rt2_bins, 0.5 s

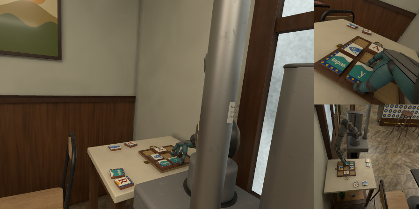R 366 -121 26, -2 46 -89, 100 5 0, 34, tips 12 7 105, 12 70 105, 6 37 53. Base. Camera -251 393 405, 84 -52 -15, -52 -85 8

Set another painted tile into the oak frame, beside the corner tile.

0 128 129 128 128 128 128 196 128 128 128 128 128 128 128 128 128 128 128 128
